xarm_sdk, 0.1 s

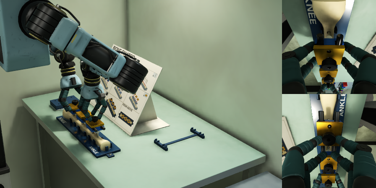R 297 -2 114, 0 8 -100, -100 -1 0, 21, tips 19 -18 131, 19 18 131, -19 11 129, -19 -12 129. L 298 170 85, 1 -34 -94, 100 1 1, 47, tips 19 32 131, 19 -31 131, -19 -31 131, -19 32 131. Base. Camera -315 -1367 795, 48 79 -37, 85 -52 0
right.set_servo_cartesian([297.0, -2.2, 114.5, 179.8, 4.7, -89.2])
right.set_gripper_position(158)
right.move_thumb(18.6, -18.4, 131.1)
right.move_index(18.6, 18.5, 131.1)
right.move_middle(-18.6, 11.2, 128.9)
right.move_ring(-18.6, -11.6, 128.7)
left.set_servo_cartesian([297.9, 169.6, 85.3, 179.7, 19.8, 90.3])
left.set_gripper_position(357)
left.move_thumb(18.5, 31.9, 130.7)
left.move_index(18.6, -31.2, 131.1)
left.move_middle(-18.6, -31.3, 130.9)
left.move_ring(-18.6, 31.8, 130.8)
base.move(0.0, 0.0, 0.0)

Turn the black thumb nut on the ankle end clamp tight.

right.set_servo_cartesian([308.1, -5.0, 113.1, 179.8, 4.6, -125.7])
right.set_gripper_position(45)
right.move_thumb(18.9, -12.4, 129.0)
right.move_index(18.6, 8.6, 128.1)
right.move_middle(-18.6, 10.2, 128.9)
right.move_ring(-18.6, -10.1, 128.8)
left.set_servo_cartesian([297.8, 169.6, 85.6, 179.7, 19.8, 90.3])
left.set_gripper_position(239)
left.move_thumb(18.5, 23.4, 129.4)
left.move_index(18.6, -16.6, 128.0)
left.move_middle(-18.6, -16.6, 127.9)
left.move_ring(-18.6, 17.4, 127.8)
